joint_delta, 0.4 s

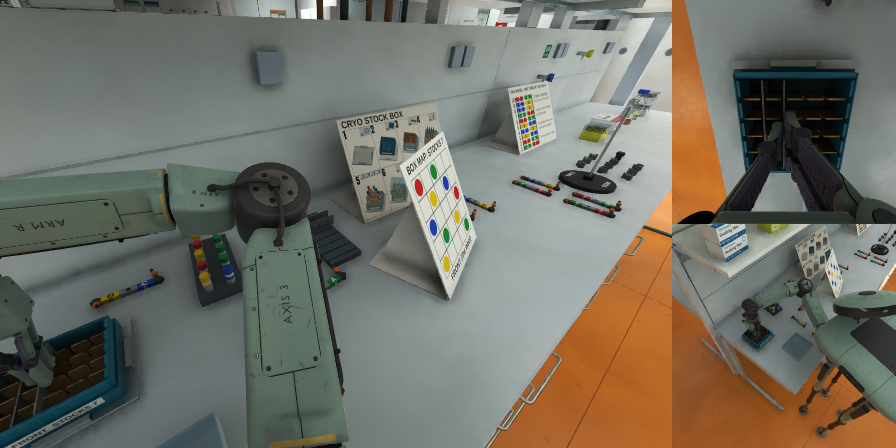R joints 17 112 -78 106 -66 95 78, 569 298 64, 0 0 -100, 25 -97 0, 1. Torso joints 606. Base. Camera 238 -32 452, 76 -30 -57, -36 -93 0

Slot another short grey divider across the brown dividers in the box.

R500501501499501501500515 B500500500
